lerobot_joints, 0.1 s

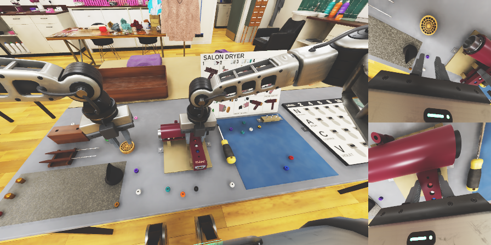R joints 99 30 -112 112 -89 70 80, 383 -88 66, 0 1 -100, 0 -100 -1, 43. L joints 110 44 -114 121 -82 74 87, 367 155 122, 0 0 -100, 25 -97 0, 27. Torso joints 383. Base. Head -8 47. Camera 119 -11 453, 68 -9 -73, -13 -99 0
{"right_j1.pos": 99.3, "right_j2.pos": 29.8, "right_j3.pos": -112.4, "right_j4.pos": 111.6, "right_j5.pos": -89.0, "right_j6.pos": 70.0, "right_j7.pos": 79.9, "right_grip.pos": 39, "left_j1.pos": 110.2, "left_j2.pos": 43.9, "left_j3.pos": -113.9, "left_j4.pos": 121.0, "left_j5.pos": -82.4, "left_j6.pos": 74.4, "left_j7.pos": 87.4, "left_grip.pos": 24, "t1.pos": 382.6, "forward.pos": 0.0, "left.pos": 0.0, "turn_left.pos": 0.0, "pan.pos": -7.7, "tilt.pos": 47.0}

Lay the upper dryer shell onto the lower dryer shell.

{"right_j1.pos": 99.1, "right_j2.pos": 29.2, "right_j3.pos": -112.5, "right_j4.pos": 110.9, "right_j5.pos": -88.8, "right_j6.pos": 70.4, "right_j7.pos": 79.6, "right_grip.pos": 30, "left_j1.pos": 110.2, "left_j2.pos": 43.9, "left_j3.pos": -113.9, "left_j4.pos": 121.0, "left_j5.pos": -82.4, "left_j6.pos": 74.4, "left_j7.pos": 87.5, "left_grip.pos": 24, "t1.pos": 382.6, "forward.pos": -0.1, "left.pos": 0.0, "turn_left.pos": 0.0, "pan.pos": -7.8, "tilt.pos": 47.0}
